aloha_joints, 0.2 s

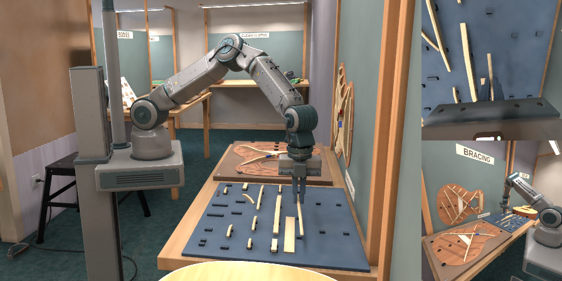R joints 23 53 -38 83 36 56 36, 473 -432 65, 0 0 -100, 96 -28 0, 6. Torso joints 564. Base. Camera 134 -1399 482, 10 97 -24, 99 -11 -3
[0.404, 0.933, -0.664, 1.444, 0.637, 0.985, 0.629, 0.06, 0.564, 0.000, 0.000, 0.000]

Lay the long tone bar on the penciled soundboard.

[0.327, 0.856, -0.684, 1.525, 0.612, 0.982, 0.554, 0.00, 0.564, 0.000, 0.000, 0.000]
